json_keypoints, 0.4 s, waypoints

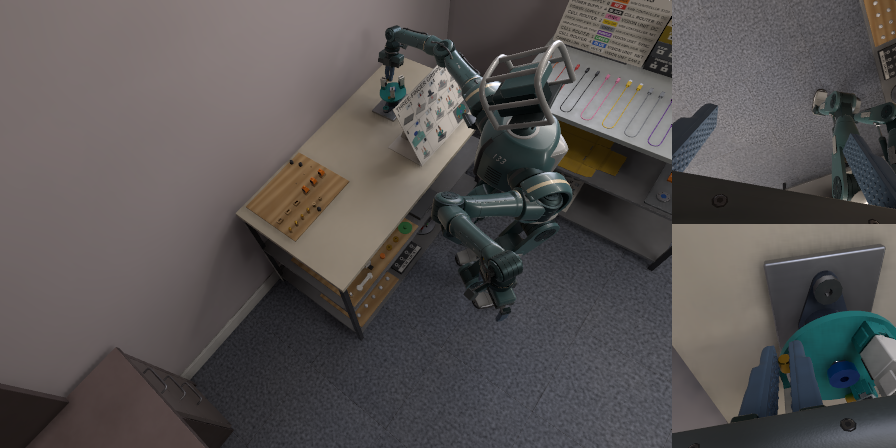R 265 -759 116, 21 20 -96, -69 72 0, 11. L 314 475 379, 0 0 -100, 0 -100 0, 110. Base. Camera 650 829 1548, 2 -52 -85, -97 21 -15
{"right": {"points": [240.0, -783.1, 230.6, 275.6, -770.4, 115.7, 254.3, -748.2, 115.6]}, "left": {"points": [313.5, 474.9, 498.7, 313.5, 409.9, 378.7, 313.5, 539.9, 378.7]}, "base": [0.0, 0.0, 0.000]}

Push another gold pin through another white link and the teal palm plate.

{"right": {"points": [241.6, -780.6, 227.9, 275.7, -766.4, 113.0, 256.8, -747.3, 112.9]}, "left": {"points": [313.8, 474.6, 498.5, 313.8, 409.6, 378.5, 313.8, 539.6, 378.5]}, "base": [0.5, 0.4, 0.000]}
